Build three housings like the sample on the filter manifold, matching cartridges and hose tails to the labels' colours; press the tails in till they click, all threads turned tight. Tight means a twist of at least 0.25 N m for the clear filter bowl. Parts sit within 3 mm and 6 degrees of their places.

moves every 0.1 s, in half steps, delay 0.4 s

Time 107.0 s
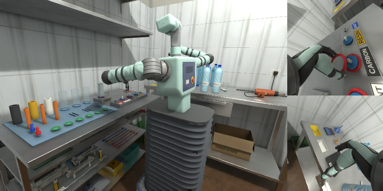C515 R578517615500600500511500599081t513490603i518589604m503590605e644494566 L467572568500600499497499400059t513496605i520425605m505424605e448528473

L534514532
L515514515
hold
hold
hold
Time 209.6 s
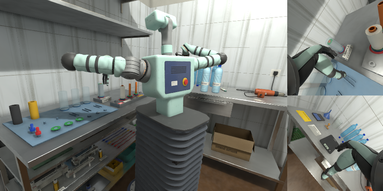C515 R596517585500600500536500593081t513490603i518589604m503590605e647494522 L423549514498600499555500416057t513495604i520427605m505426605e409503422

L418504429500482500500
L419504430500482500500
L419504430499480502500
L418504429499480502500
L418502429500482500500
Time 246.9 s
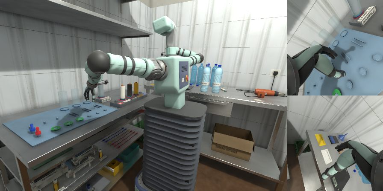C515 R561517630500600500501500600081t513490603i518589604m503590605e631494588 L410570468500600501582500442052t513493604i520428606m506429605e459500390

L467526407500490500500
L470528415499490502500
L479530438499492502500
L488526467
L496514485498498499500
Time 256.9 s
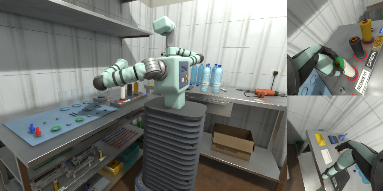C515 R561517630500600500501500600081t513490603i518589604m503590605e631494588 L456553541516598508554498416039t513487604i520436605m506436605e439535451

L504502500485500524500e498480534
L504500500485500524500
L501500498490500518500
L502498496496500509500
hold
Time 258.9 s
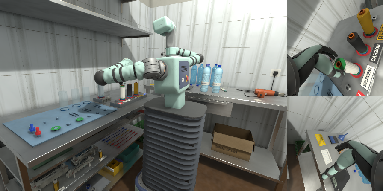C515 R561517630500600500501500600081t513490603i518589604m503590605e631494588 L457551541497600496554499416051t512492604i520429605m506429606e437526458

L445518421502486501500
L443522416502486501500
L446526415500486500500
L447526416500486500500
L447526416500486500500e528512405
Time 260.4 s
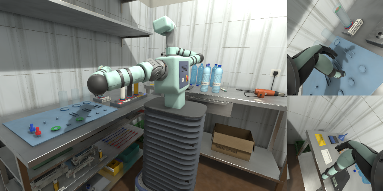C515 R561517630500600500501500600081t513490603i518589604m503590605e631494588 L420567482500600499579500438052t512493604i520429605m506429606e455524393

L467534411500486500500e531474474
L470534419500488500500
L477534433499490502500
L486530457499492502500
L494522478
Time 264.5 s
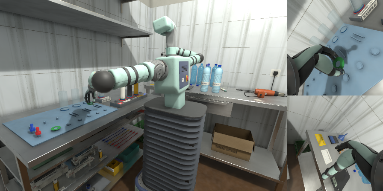C515 R561517630500600500501500600081t513490603i518589604m503590605e631494588 L416571475500600499582500443039t512487605i520436605m506435606e457525392

L549464592503514499500
L552464591503514499500
L555464590500514500500e466504603
L555464588500514500500t501495499e473500606
L557464589501514498500
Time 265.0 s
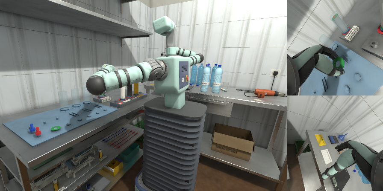C515 R561517630500600500501500600081t513490603i518589604m503590605e631494588 L429561501500600499574500433039t512487605i520436605m506435606e443530414

L560464587503512499500
L561466586502512501500
L561466584502514501500
L562464582501516498500e511482599
L562464582501514498500e518484598
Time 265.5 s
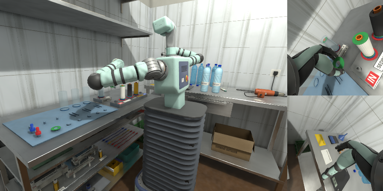C515 R561517630500600500502500600081t513490603i518589604m503590605e631494588 L444552526500600499565499424039t513487605i520436605m506435606e436528443

L560466581503514499500
L558472576503514499500
L551480564502512501500
L536496542502508501500
L519508521503504499500
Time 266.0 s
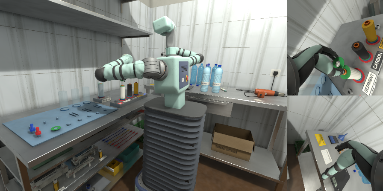C515 R561518630500600500502500600081t513490603i518589604m503590605e631494588 L461543550500600499554499416039t513487604i520436605m506435606e440521471

L506506507
L501500498
hold
hold
hold
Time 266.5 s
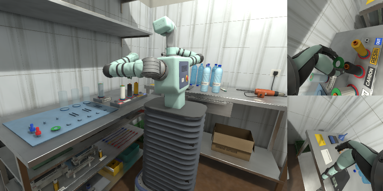C515 R561518630500600500501500600081t513490603i518589604m503590605e631494588 L470542564500600499548499412039t513487604i520436605m506435606e444520482

hold
L500498496
hold
L501498494
hold
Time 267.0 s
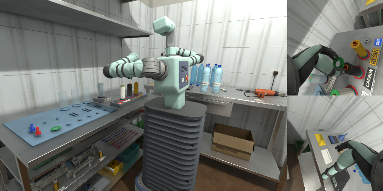C515 R561518630500600500501500600081t513490603i518589604m503590605e631494588 L470542564500600500548500412039t513487604i520436605m506435606e444520481

hold
L501496498
L499500497501500498500
L497510497505500493500
L498516495507500488500
L498518495508500486500
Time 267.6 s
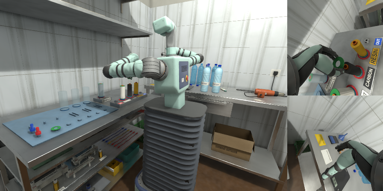C515 R561517630500600500501500600081t513490603i518589604m503590605e631494588 L470542563500600500548500412039t513487604i520436605m506435606e444520481

L495520496508500486500e503544484
L497522497508500486500
L497520497507500488500t499496500
L498520495507500490500
L500518496504500491500
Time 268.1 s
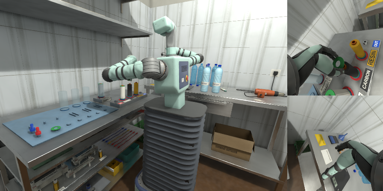C515 R561517630500600500501500600081t513490603i518589604m503590605e631494588 L470547563511599506548500412039t513487604i520436605m506435606e444529477

L500514496
L501508498
L506502501
L506498501
hold
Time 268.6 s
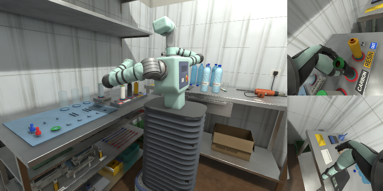C515 R561517630500600500501500600081t513490603i518589604m503590605e631494588 L469553563519598510547499412039t512487605i520436605m506435606e445536473

L503498497497500507500
L505500498492500518500
L504500500487500525500
L503500499487500525500
L501498498490500518500
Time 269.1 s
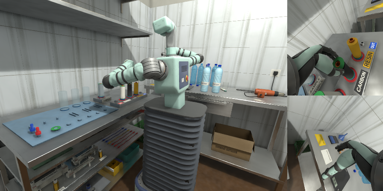C515 R561517630500600500501500600081t513490603i518589604m503590605e631494588 L470553563517598509548500412039t512487605i520436605m506435606e445536474

hold
Lt501495499
hold
L502498496
hold
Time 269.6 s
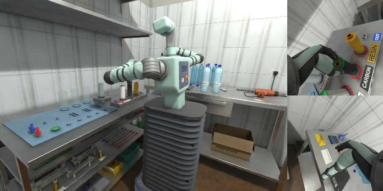C515 R561518630500600500501500600081t513490603i518589604m503590605e631494588 L470554563500600500548499412039t512487605i520436605m506435606e446530479

hold
L503498499
hold
hold
hold
Lt500498500m500502500
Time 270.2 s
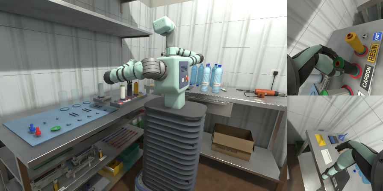C515 R561518630500600500501500600081t513490603i518589604m503590605e631494588 L470554563500600500548499412039t513487604i520436605m506435606e446530480

L502496496502502501500t500500501i500501500m500501500
Lt500501500i500499500m500499500
L502498496500500500500t500501500i500498500m500498500
Lt500502500i500497500m500497500
L501494498t500503500i500496500m500497500
L499480497t500504500i500494500m500494500
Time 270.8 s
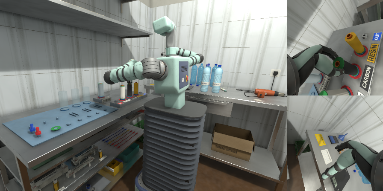C515 R561517630500600500501500600081t513490603i518589604m503590605e631494588 L470554563500600500547500412040t512488605i520436605m506435606e446531479

L498466495
L492466483m500497499
L481474468500496500500
L464484443500492500500
L451492422500488500500e472504429
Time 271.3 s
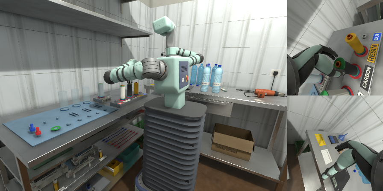C515 R561517630500600500501500600081t513490603i518589604m503590605e631494588 L470552563500600500547500412049t512491605i520430605m506430606e445528480

L444498410500488500500
L440502408500488500500
L439506405498486499500
L442510404497486501500e491508400
L443516405497486501500e499514397
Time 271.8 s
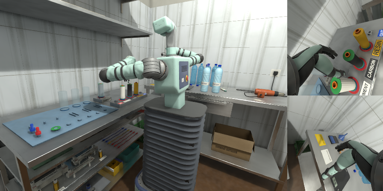C515 R561517630500600500501500600081t513490603i518589604m503590605e631494588 L461548550500600501553500415052t512493605i520429605m506428605e439527464

L443522405498486499500e509514395
L443524405500488500500e517512392
L443522405499488502500e524506395
L445522406497488501500e530502397
L445522406498488499500
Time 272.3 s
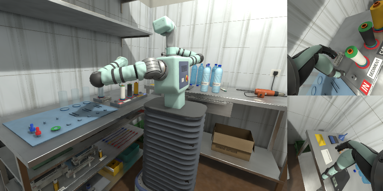C515 R561518630500600500501500600081t513490603i518589604m503590605e631494588 L445551525500600500563500422052t512493605i520429605m506428605e437530435

L445524406500486500500
L445524406499486502500
L446524409499488502500
L447522407500488500500e548476431
L450522406500488500500e549474438
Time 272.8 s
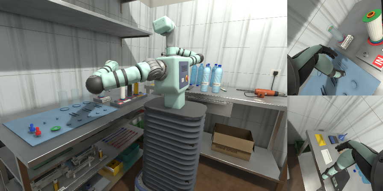C515 R561517630500600500501500600081t513490603i518589604m503590605e631494588 L430558499501600500571500430052t512493605i520429605m506428605e447529407

L450524404499486502500e548470447
L453524403497486501500e545468452
L455524404498488499500
L455524404500488500500
L455524404499486502500
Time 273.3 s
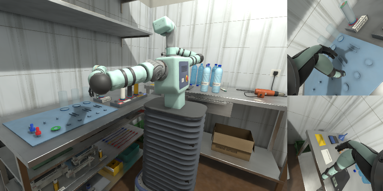C515 R561517630500600500501500600081t513490603i518589604m503590605e631494588 L415565473500600501579500439052t512493605i520428605m506428605e460522388

L455522404499486502500
L457522405499486502500
L458524403497486501500
L458524403497486501500e512518492
L457526409500488500500
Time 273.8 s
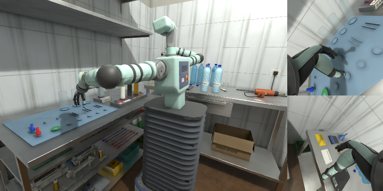C515 R561517630500600500501500600081t513490603i518589604m503590605e631494588 L402573447500600501586500449052t512493605i520428605m506428605e470514379

L462528418500490500500
L476530441497492501500
L488528468497494501500
L494514489
L501502498
